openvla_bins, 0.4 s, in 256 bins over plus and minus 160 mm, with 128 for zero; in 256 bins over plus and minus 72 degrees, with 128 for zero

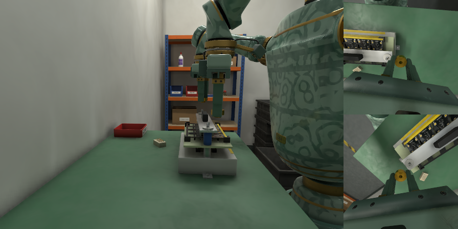R 115 -62 798, 0 98 17, -49 15 -86, 28. L 106 -10 501, -1 99 17, -24 16 -96, 28. Base. Camera 249, 0 -99 -17

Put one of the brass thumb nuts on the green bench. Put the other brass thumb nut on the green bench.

131 125 149 128 211 142 0 136 134 96 127 198 140 0 128 128 128
